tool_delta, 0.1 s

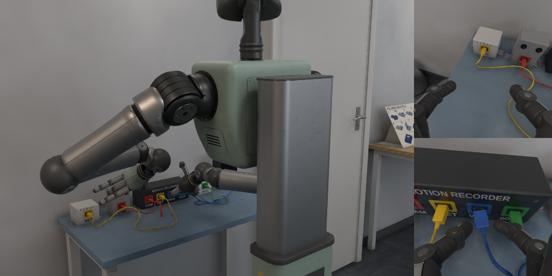R -134 589 1740, -50 58 64, 73 -11 68, 26, tips 0 -23 145, 23 98 133, 0 21 146, -23 100 131. L -307 466 1409, -64 58 50, 62 2 78, 71, tips 0 45 145, 23 -102 129, 0 -43 147, -23 -103 129. Base. Camera 1423, 0 20 98, 100 1 0

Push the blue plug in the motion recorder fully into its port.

R498499507500500500501t500500500i500505495m500500500r500503497 L500500500500500500499t500500500i500500500m500500500r500500500 B500500500
